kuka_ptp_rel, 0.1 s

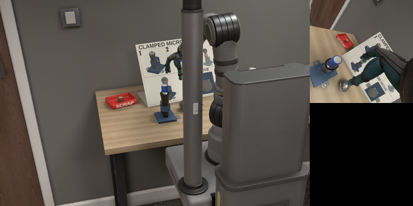R joints 58 -6 57 118 42 31 -54, 487 68 193, 11 2 -99, 90 41 11, 70, tips 12 -2 105, 18 81 106, 3 80 105. Torso joints 481. Base. Camera -868 413 706, 89 -17 -42, -21 -98 -5

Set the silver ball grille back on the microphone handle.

PTP_REL {A1 -0.50, A2 5.75, A3 -0.93, A4 -2.89, A5 -3.24, A6 2.53, A7 -6.16}
